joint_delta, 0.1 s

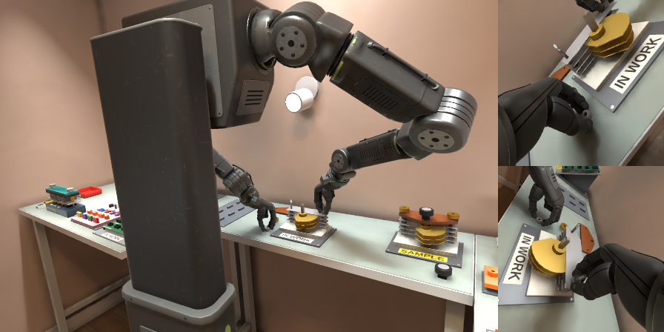R joints 24 55 -65 108 45 -34 1, 394 -161 79, 0 0 -100, 61 79 0, 7, tips 13 29 104, 20 49 105, 5 48 105, -8 36 47, -18 35 43. L joints 56 22 -125 101 -2 -60 105, 351 24 14, 0 0 -100, -92 39 0, 17, tips 13 -25 105, 20 -54 106, 5 -54 106, -8 -34 55, -18 -33 50. Torso joints 883. Base. Camera -497 -403 425, 85 48 -20, 47 -88 -8

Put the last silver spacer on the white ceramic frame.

R500500500500500500500493t500509497i499495498m500497499r500500500l500500500 L498498501496501501500492t500496500i500505500m500505500r500500500l499500499 B500500500
